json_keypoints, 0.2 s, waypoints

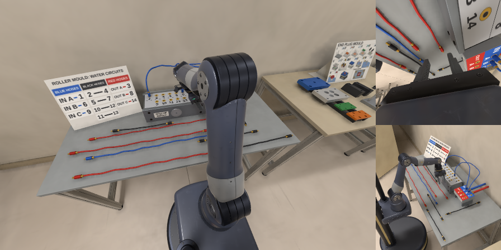R 538 -39 948, 1 -43 -90, 98 -15 9, 46. Base. Head -11 50. Camera 16 138 1425, 62 -13 -77, -20 -98 0
{"arm": {"points": [536.6, 11.8, 1056.4, 505.3, -34.3, 945.0, 570.7, -44.6, 950.7]}, "base": [0.0, 0.0, 0.000], "head": [-0.199, 0.881]}

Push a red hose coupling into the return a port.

{"arm": {"points": [521.8, 16.1, 1031.4, 497.0, -46.0, 926.4, 563.2, -47.5, 932.6]}}
